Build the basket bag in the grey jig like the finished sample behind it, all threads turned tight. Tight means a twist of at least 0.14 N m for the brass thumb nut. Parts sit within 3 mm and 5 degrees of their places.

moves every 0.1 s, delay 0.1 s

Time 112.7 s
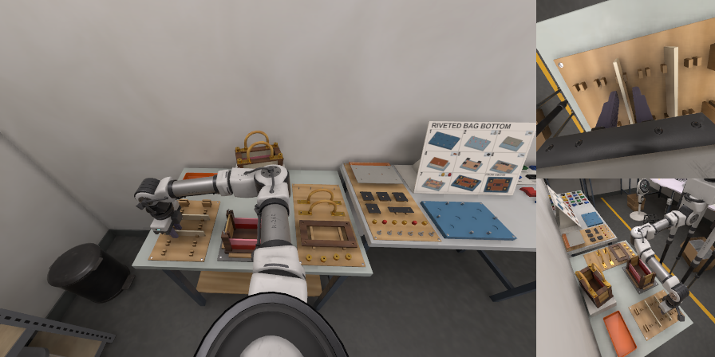C544 R415661341500600500503500600024e504590336

hold
hold
hold
hold
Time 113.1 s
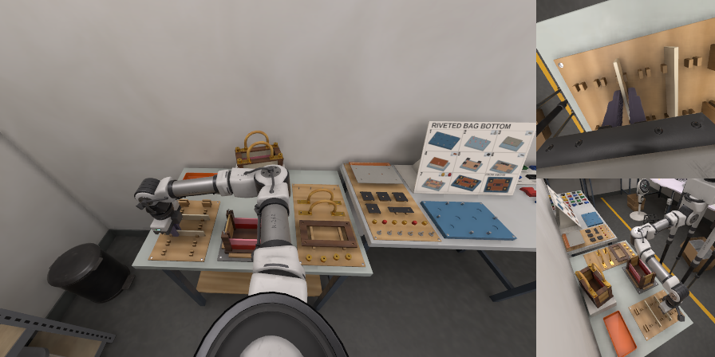C544 R415661341500600500503500600005e504590336

hold
hold
hold
R500488500e502499500
R502475500e503491501
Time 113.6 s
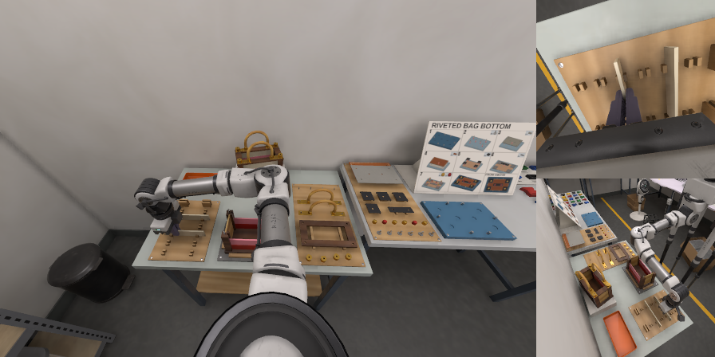C544 R415660341500600500503500600004e504590336

R508461501e510481502
R516453501e518476501
R524450501
R528450502
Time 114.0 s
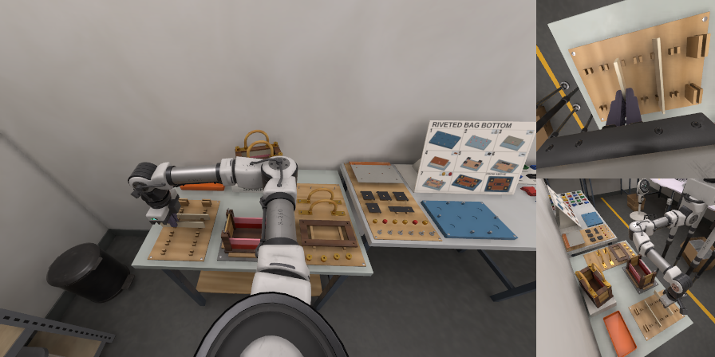C544 R421642342500600500503500600004e511581337

R530452502
R531453503
R538464503
R546476504
